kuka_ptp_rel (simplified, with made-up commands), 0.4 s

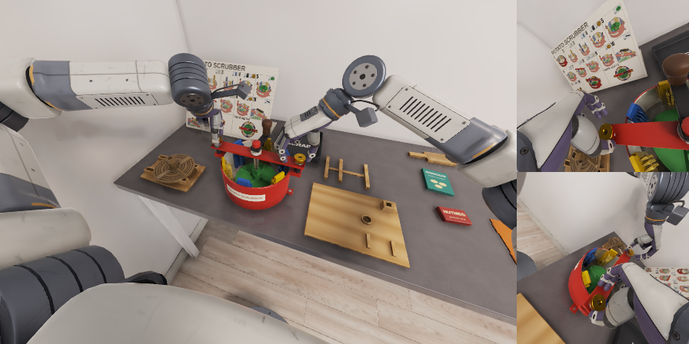R joints 90 19 -74 87 112 -76 -39, 492 51 162, 0 0 -100, -28 96 0, 46, tips 16 13 125, 24 75 125, 6 74 125, -10 40 66, -22 39 59. L joints 129 63 -118 123 71 -83 85, 507 298 162, 0 0 -100, -89 -45 0, 47, tips 13 -12 125, 24 -73 125, 7 -74 125, -10 -41 63, -22 -39 57. Torso joints 626. Base. Camera 125 25 477, 64 23 -73, 34 -94 0

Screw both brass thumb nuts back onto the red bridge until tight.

R: PTP_REL {A1 0.01, A2 -0.10, A3 -0.03, A4 -0.12, A5 -0.01, A6 -0.01, A7 -0.02}
R: GRIP(30.1)
R: SET_thumb({thumb_x -0.9, thumb_y 5.6, thumb_z -0.9})
L: PTP_REL {A1 -0.04, A2 0.06, A3 -0.03, A4 -0.06, A5 -0.03, A6 0.07, A7 -0.08}
L: GRIP(29.9)
L: SET_thumb({thumb_x 1.9, thumb_y -6.9, thumb_z -1.1})
